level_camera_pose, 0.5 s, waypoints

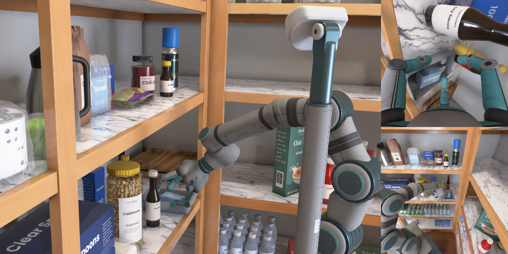R -69 581 1413, -70 66 27, -50 -72 48, 70, tips 0 -46 179, 40 23 179, -37 22 179. Camera 667, 1 23 97, 100 -2 0
R483645603430566527450428548070t500500500i500500500m500500500

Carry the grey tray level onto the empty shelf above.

R483649603430566527450428548034t500519500i484491500m513492500
